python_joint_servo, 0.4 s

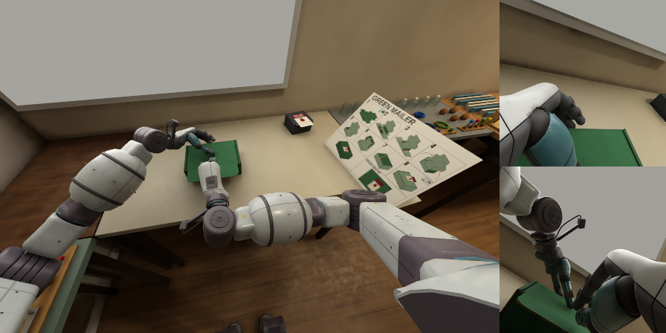R joints 61 28 -84 127 -41 -93 80, 586 62 122, 74 1 -67, 67 1 74, 0, tips 20 52 152, 31 66 155, 6 64 154. L joints 58 39 -43 98 64 -50 59, 763 64 92, -9 -77 -63, -98 -3 18, 78, tips 19 -10 153, 30 -108 155, 6 -108 155. Torso joints 504. Base. Head -10 50. Camera 175 -14 618, 63 -11 -77, -17 -98 0
right.servo_j([1.060, 0.483, -1.470, 2.218, -0.713, -1.622, 1.392])
right.gripper.move(0.000)
right.move_thumb(0.020, 0.052, 0.152)
right.move_index(0.031, 0.066, 0.155)
right.move_middle(0.006, 0.064, 0.154)
left.servo_j([1.006, 0.687, -0.755, 1.712, 1.116, -0.866, 1.032])
left.gripper.move(0.078)
left.move_thumb(0.019, -0.010, 0.153)
left.move_index(0.030, -0.108, 0.155)
left.move_middle(0.006, -0.108, 0.155)
torso.move(0.504)
base.move(0.000, 0.000, 0.000)
head.move(-0.174, 0.874)

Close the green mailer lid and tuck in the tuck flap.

right.servo_j([1.013, 0.452, -1.291, 2.197, -0.372, -1.611, 1.278])
right.move_middle(0.006, 0.063, 0.154)
left.servo_j([1.120, 0.642, -0.784, 1.590, 1.286, -1.107, 1.089])
left.gripper.move(0.085)
left.move_thumb(0.007, -0.004, 0.151)
left.move_middle(0.006, -0.108, 0.154)
